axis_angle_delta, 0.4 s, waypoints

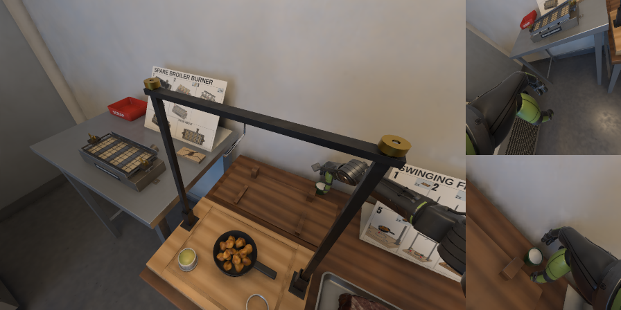R 651 -380 824, 11 -1 -99, 96 -24 11, 76, tips 15 1 125, 24 92 125, 7 92 125, -10 40 66, -21 39 60. L 181 579 1024, -2 -1 -100, -100 -9 2, 42, tips 15 -18 124, 24 -75 125, 7 -76 125, -10 -40 66, -22 -39 60. Base. Head 0 41. Camera 107 1 1436, 76 0 -65, 0 -100 0

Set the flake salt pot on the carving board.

right position: 1.1 -0.3 -0.3; rotation: -0.75 -0.36 -0.55 1.7; gripper: 7.6; thumb: 0.0 0.0 0.0; index: 0.0 0.0 0.0; middle: 0.0 -0.1 0.0; ring: 0.0 0.0 -0.1; little: 0.0 0.0 0.0
left position: -0.1 0.0 0.0; rotation: 0.15 -0.99 -0.01 0.1; gripper: 4.2; thumb: 0.0 0.0 0.0; index: 0.0 0.0 0.0; middle: 0.0 -0.1 0.0; ring: 0.0 0.0 0.0; little: 0.1 0.0 -0.1
base: 0.0 0.0 0.0
